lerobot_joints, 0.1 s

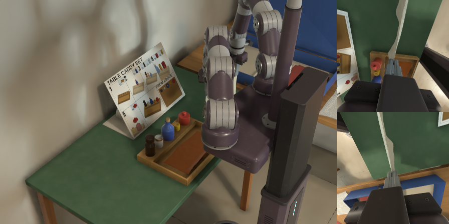R joints 41 30 30 100 -1 20 -126, 335 -427 978, 0 -1 -100, 100 -5 0, 2. L joints -54 54 11 74 0 40 -39, 346 -212 977, 0 0 -100, -100 6 0, 2. Torso joints 833. Base. Camera -555 1329 2293, 46 -63 -62, -81 -59 -1
{"right_j1.pos": 40.6, "right_j2.pos": 30.0, "right_j3.pos": 29.5, "right_j4.pos": 100.1, "right_j5.pos": -1.1, "right_j6.pos": 20.1, "right_j7.pos": -126.5, "right_grip.pos": 2, "left_j1.pos": -54.4, "left_j2.pos": 53.9, "left_j3.pos": 11.5, "left_j4.pos": 74.1, "left_j5.pos": 0.0, "left_j6.pos": 40.4, "left_j7.pos": -38.7, "left_grip.pos": 2, "t1.pos": 833.0, "forward.pos": 0.0, "left.pos": 0.0, "turn_left.pos": 0.0}

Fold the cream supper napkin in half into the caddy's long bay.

{"right_j1.pos": 34.4, "right_j2.pos": 25.4, "right_j3.pos": 31.0, "right_j4.pos": 105.3, "right_j5.pos": -0.7, "right_j6.pos": 18.5, "right_j7.pos": -121.2, "right_grip.pos": 0, "left_j1.pos": -50.8, "left_j2.pos": 46.3, "left_j3.pos": 15.1, "left_j4.pos": 83.2, "left_j5.pos": -0.2, "left_j6.pos": 35.9, "left_j7.pos": -41.8, "left_grip.pos": 6, "t1.pos": 833.0, "forward.pos": 0.0, "left.pos": 0.0, "turn_left.pos": 0.0}
